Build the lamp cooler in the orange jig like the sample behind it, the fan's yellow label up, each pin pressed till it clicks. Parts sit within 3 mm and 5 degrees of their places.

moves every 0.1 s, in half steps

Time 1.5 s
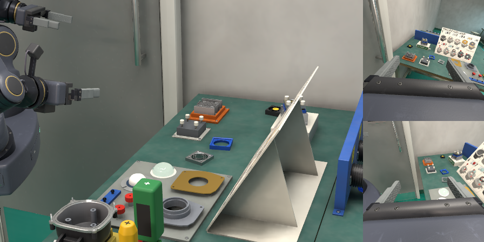C523 R438617579547528584587496452110e374532542 L413605692597519484486491401110e333536654

hold
B501501503
B503503512
B505506525
B507509537
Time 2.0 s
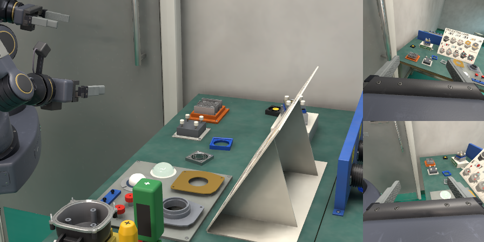C523 R441617585543528586590497456110e378532544 L410605697598519489491491401110e333536654

B510513548
B511515556
B513517565
B514518572
B514519574
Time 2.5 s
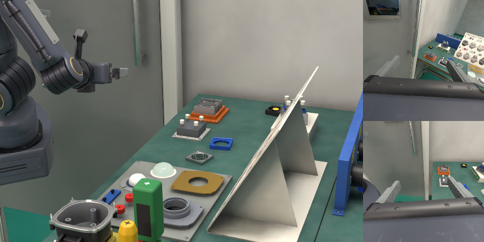C523 R450617615522528594598497479110e397532560 L394605717597519513515491401110e329536657

B515520577
B515520577
B514520576
B513519571
B512516563
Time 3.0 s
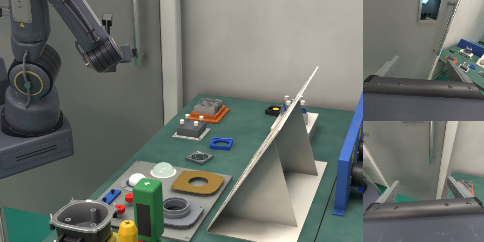C523 R451617652495528596600497506110e416532585 L369605735590519539541491409110e323536659

B511514556
B510512547
B508509535
B505506523
B502503510
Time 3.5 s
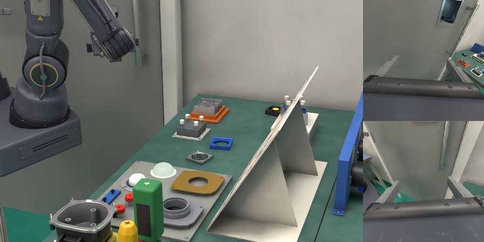C523 R448617671482528594598497520110e423532601 L356605741584519551553491416110e320536660

hold
hold
hold
hold
R519514493494502500468
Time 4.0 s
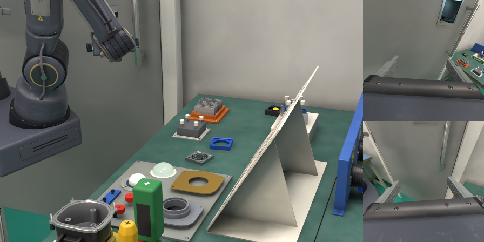C523 R448617671482529594598497520110e423532602 L356605741584519551553491416110e320536660

R541530485488506501500
R564546476480510501500
R581556472473514501500
R589562468471514502500
R591564467471514502500
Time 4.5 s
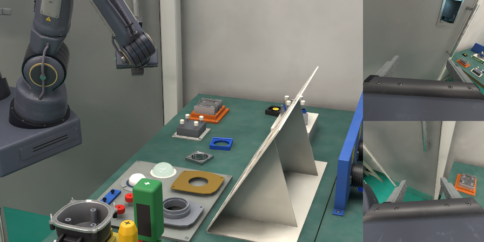C523 R468632663491548587599501510078e435535603 L356605741584519551553491416110e320536660

R590564465471514500500
R588562466471516500500
R590564465471516500500
R588562466471514502500
R588562464469514502500
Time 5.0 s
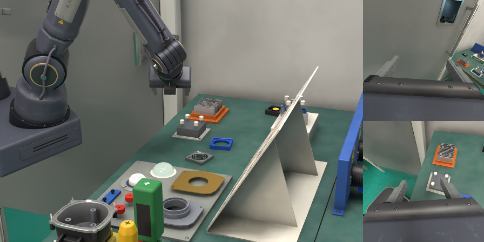C523 R493649653500570572600504496078e451541606 L356605741584519551553491416110e320536660

R588560464471514500500
R588560464471514500500
R588562464471516500500
R584558465471516500500
R580554466473514501500
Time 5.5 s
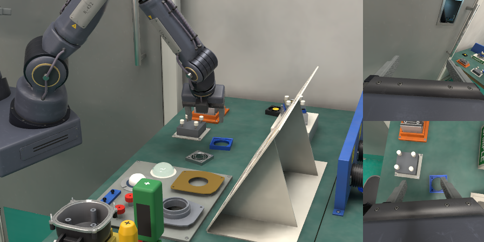C523 R517666643508586550598502482078e466550612 L356605741584519551553491416110e320536660

R563542472479510499500
R544530480485508500500
R520514490492504500500
R503502497
R498498501499500498500
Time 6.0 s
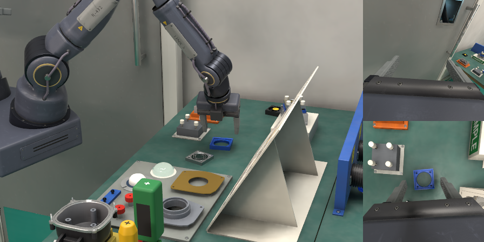C523 R525672640509590542597500477078e473555617 L356605741584519551553491416110e320536660

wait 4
R496496501
hold
hold
R498498499
hold
hold
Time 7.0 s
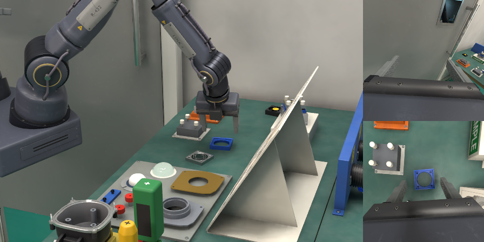C523 R524671640510590542597500477078e472555617 L356605741584519551553491416110e320536660

R500512508
R504526514
R504532514
R500530508
R499528504
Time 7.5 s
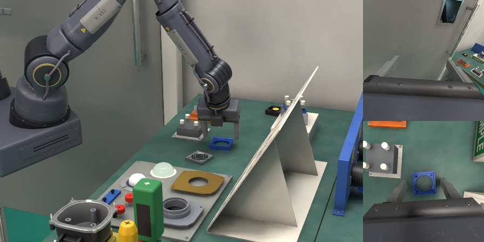C523 R525678642510590542597500477078e476559618 L356605741584519551553491416110e320536660

R499524502
R500512500
R499502498500502500500
hold
R498498501500500500471
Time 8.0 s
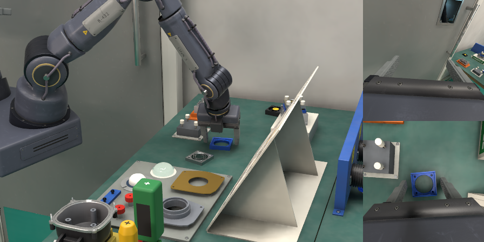C523 R525681643510590542597500477078e478561618 L356605741584519551553491416110e320536660

hold
R498500501
hold
hold
hold
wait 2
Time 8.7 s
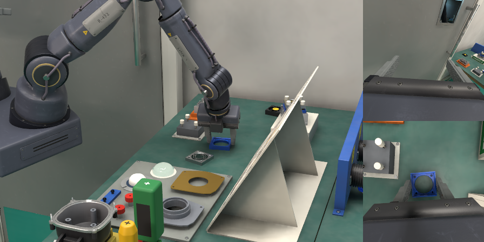C523 R525681643510590542597500477057e478562618 L356605741584519551553491416110e320536660

R498478501
R497454505
R493436527500502500500
R489434553500504500500
R486450576500506500500
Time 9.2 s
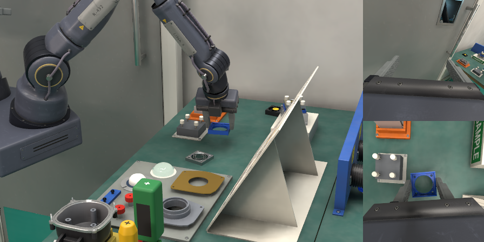C523 R524670648510590542597500475057e472554621 L356605741584519551553491416110e320536660

R482470592500508500500
R480480601500510500500
R482482600502510499500
R480482601502508499500
R479484599500508500500
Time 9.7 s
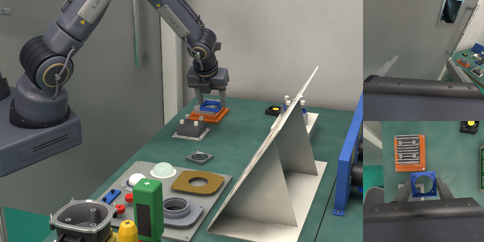C523 R520664675514590541595500468057e466550633 L356605741584519551553491416110e320536660

R482494592499508498500
R484506585501506498500
R488518561502504499500
R492524533
R495516514
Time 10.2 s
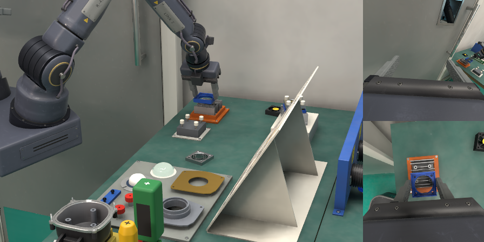C523 R516666694516590540593500463057e465552646 L356605741584519551553491416110e320536660

hold
hold
R499498498
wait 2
R505502511493500498500
R510504522488500495500
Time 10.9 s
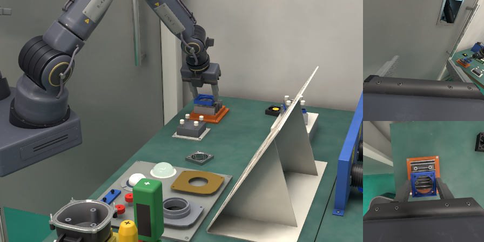C523 R517667695516591539593499463057e465553648 L356605741584519551553491416110e320536660

R509506525488500493500
R509508516490502494500
R505510511
R502512506498500499500
R497508505
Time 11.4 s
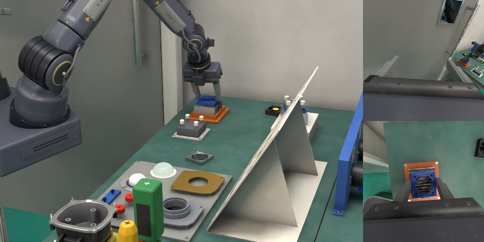C523 R519670700520593532593493463057e462556658 L356605741584519551553491416110e320536660

R495502505502500499500
R495500504505500503500
R498502501509500504500
R499504498512500505500
R499504498512500505500
